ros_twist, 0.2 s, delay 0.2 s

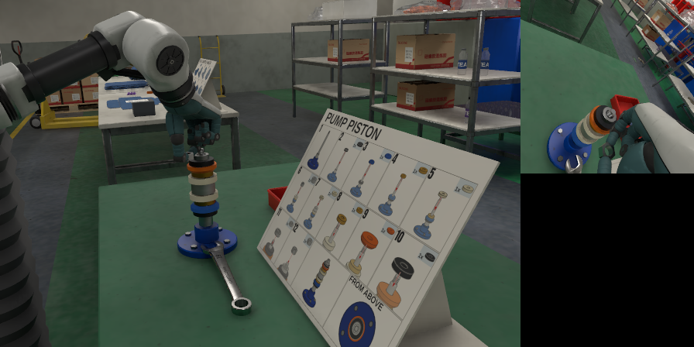R 448 -352 995, 2 3 -100, 65 76 3, 7, tips 18 31 106, 18 61 108, 6 44 65, -10 42 58, -22 41 53. Base. Camera 241 -1144 1209, 38 88 -29, 91 -40 -4

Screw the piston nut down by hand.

twist: {linear: {x: 0.041, y: 0.093, z: -0.023}, angular: {x: 0.01, y: -0.02, z: -0.46}}
gripper: {position: 0.000}
thumb: {thumb_x: 0.000, thumb_y: 0.000, thumb_z: 0.000}
index: {index_x: 0.000, index_y: 0.000, index_z: 0.000}
middle: {middle_x: 0.000, middle_y: 0.000, middle_z: 0.000}
ring: {ring_x: 0.000, ring_y: 0.000, ring_z: 0.000}
little: {little_x: 0.000, little_y: 0.000, little_z: 0.000}
cmd_vel: {linear: {x: 0.000, y: 0.000}, angular: {z: 0.00}}
